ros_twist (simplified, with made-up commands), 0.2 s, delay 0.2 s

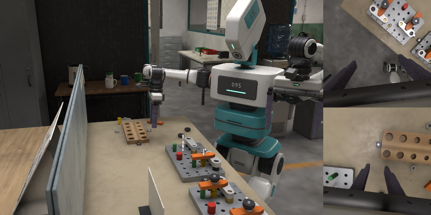R 401 -311 957, 6 -4 -100, -64 -77 0, 44. L 499 360 1126, 0 0 -100, 17 -99 0, 128. Base. Camera 1433 597 1476, -73 -61 -30, -64 77 0

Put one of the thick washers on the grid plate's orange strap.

right_twist: {linear: {x: 0.019, y: -0.296, z: -0.055}, angular: {x: 0.06, y: 0.09, z: -0.07}}
right_gripper: {position: 0.044}
left_twist: {linear: {x: 0.000, y: 0.000, z: 0.000}, angular: {x: 0.00, y: 0.00, z: 0.00}}
left_gripper: {position: 0.128}
cmd_vel: {linear: {x: 0.000, y: 0.000}, angular: {z: 0.00}}
